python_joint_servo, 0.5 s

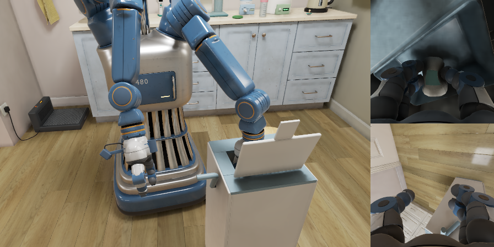R joints -26 82 -37 83 123 13 87, 626 -77 573, 51 8 -86, -86 14 -50, 60, tips 0 -42 116, 15 41 117, -15 41 117. L joints -15 98 -63 62 64 41 20, 584 248 503, 9 10 -99, -54 -83 -13, 28, tips 0 26 116, 15 -24 118, -16 -25 118. Torso joints 18. Camera 1108 -65 1026, -84 17 -52, 22 98 -3
right.servo_j([-0.458, 1.431, -0.652, 1.451, 2.155, 0.233, 1.524])
right.gripper.move(0.060)
right.move_thumb(0.000, -0.042, 0.116)
right.move_index(0.015, 0.041, 0.117)
right.move_middle(-0.015, 0.041, 0.117)
left.servo_j([-0.255, 1.703, -1.091, 1.089, 1.117, 0.716, 0.357])
left.gripper.move(0.028)
left.move_thumb(0.000, 0.026, 0.116)
left.move_index(0.015, -0.024, 0.118)
left.move_middle(-0.016, -0.025, 0.118)
torso.move(0.018)

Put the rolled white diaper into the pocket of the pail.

right.servo_j([-0.458, 1.429, -0.651, 1.452, 2.153, 0.232, 1.524])
right.move_index(0.015, 0.040, 0.117)
left.servo_j([-0.235, 1.728, -1.088, 1.057, 1.117, 0.706, 0.368])
left.gripper.move(0.025)
left.move_thumb(0.000, 0.024, 0.116)
left.move_index(0.015, -0.022, 0.117)
left.move_middle(-0.016, -0.023, 0.117)
